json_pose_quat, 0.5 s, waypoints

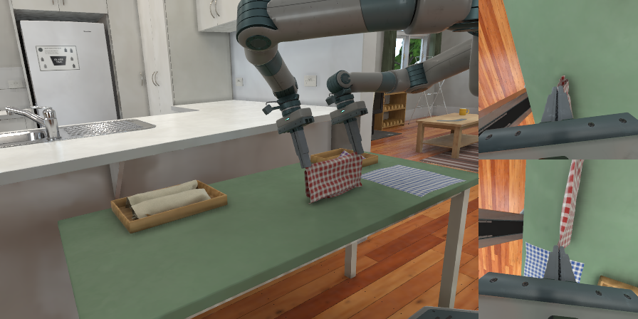R 473 52 127, -37 0 -93, 93 0 -37, 2. L 476 305 127, -37 0 -93, 93 0 -37, 2. Base. Camera -260 1013 413, 82 -51 -25, -54 -84 -5
{"right": {"position": [0.473, 0.052, 0.127], "rotation": [0.134, -0.696, -0.693, 0.134], "gripper": 0.002}, "left": {"position": [0.476, 0.305, 0.127], "rotation": [0.133, -0.695, -0.693, 0.135], "gripper": 0.002}, "base": [0.000, 0.000, 0.000]}

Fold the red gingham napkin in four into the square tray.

{"right": {"position": [0.512, 0.052, 0.098], "rotation": [0.150, -0.693, -0.690, 0.149], "gripper": 0.004}, "left": {"position": [0.515, 0.305, 0.098], "rotation": [0.135, -0.695, -0.693, 0.137]}}
